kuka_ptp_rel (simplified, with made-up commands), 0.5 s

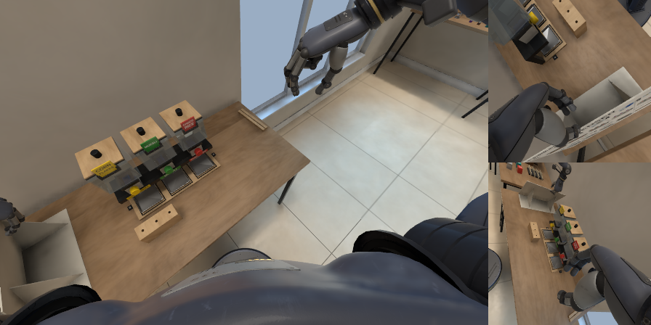R joints 121 66 -100 113 126 -69 -30, 434 -202 1346, 1 0 -100, 24 97 0, 35, tips 15 22 125, 24 71 125, 6 71 125, -10 40 66, -22 39 60. L joints 84 87 -111 71 98 -65 -77, 334 685 1038, -32 53 -79, -40 68 62, 24, tips 15 -28 124, 24 -67 125, 6 -67 125, -10 -40 66, -22 -39 60. Torso joints 899. Base. Camera 118 -10 1595, 52 -8 -85, -16 -99 0

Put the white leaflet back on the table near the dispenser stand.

R: PTP_REL {A1 -0.30, A2 0.07, A3 -0.20, A4 0.25, A5 -0.29, A6 0.41, A7 -0.06}
R: GRIP(34.4)
L: PTP_REL {A1 -0.67, A2 -0.98, A3 -1.72, A4 -2.31, A5 1.49, A6 1.93, A7 -1.58}
L: GRIP(24.3)
SET_torso({t1 3.4})
